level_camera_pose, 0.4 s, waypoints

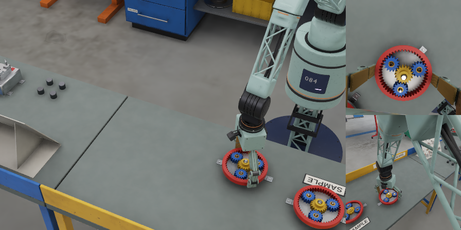R 270 1456 1192, 0 100 0, -16 0 99, 175. Camera 1479, 0 70 71, 100 1 0
R567864548500600500484500599175

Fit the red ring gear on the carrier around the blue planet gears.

R568860548500600500484500599176
